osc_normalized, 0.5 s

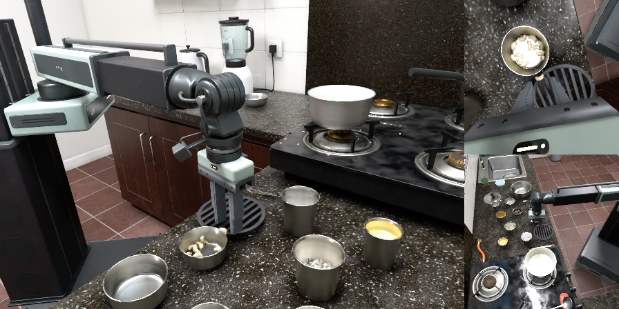R 547 -586 38, 0 0 -100, -58 81 0, 38. Camera 527 -1128 429, 6 91 -41, 100 -9 -5

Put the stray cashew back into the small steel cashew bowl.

[0.000, 0.000, 0.129, 0.000, 0.000, 0.000, 0.31]
